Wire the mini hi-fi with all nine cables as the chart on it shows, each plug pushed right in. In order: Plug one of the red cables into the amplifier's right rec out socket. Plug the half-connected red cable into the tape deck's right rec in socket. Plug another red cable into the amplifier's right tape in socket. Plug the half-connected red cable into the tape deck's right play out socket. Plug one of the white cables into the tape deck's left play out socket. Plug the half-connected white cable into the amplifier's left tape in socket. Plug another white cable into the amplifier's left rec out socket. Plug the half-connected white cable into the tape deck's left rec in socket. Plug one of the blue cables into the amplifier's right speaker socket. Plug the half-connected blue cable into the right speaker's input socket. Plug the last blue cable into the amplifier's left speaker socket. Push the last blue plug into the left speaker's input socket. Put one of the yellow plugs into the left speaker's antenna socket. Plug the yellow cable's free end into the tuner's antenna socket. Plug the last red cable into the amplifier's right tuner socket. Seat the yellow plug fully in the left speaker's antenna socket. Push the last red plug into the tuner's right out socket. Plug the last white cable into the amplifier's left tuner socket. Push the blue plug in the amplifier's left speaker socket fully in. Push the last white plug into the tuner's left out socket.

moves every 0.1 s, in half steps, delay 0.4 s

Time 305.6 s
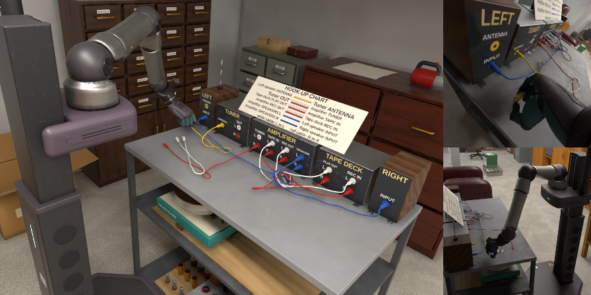C528 R476667624510598519589500454006t517532607i518562608m506544574r490541566l479539560e444548571

hold
Ri500500501
Rt501495506i499506508m500500506r500499502
Rt500482515i499520516m499505524r500498517l501497507
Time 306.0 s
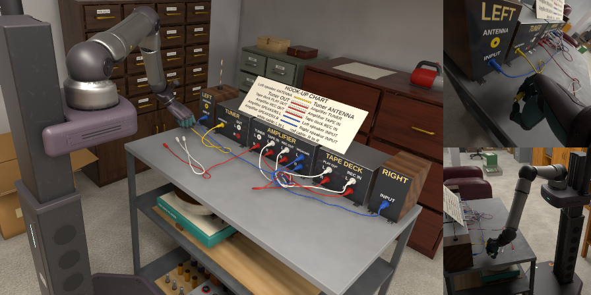C528 R476668624509598519590500455006t517532607i518563608m506544575r490541566l479539560e443548571

Rt501470517i499533514m498529544r498517545l500503531
Rt499465509i503531506m495552540r496549552l496531547
Rt498474501i505518500m499553523r497564533l493566532
Ri504509499m500533507r500543509l494555511
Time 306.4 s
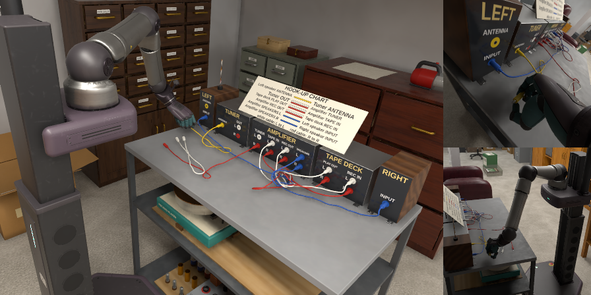C528 R476668624509598519590500455009t517531608i518565611m506543576r490540566l479539560e443548571

Rt498495499m502518500r501522498l497528495
Rm501507500r501509499l499511495
hold
Rr500502500
